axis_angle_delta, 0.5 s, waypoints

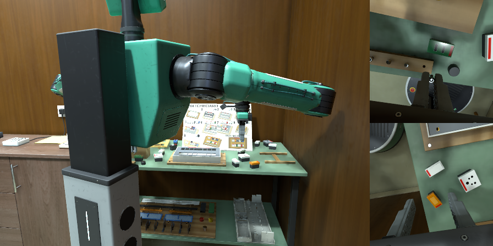R 551 -225 157, 0 0 -100, 94 34 0, 52. L 365 283 76, 0 0 -100, 33 -95 0, 8. Base. Camera -608 -531 459, 87 46 -20, 46 -89 -2

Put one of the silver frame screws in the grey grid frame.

right position: 0.0 -0.1 -0.1
left position: 13.0 -15.8 1.7; rotation: 0.61 0.77 -0.19 0.2; gripper: 0.0
base: 0.0 0.0 0.0
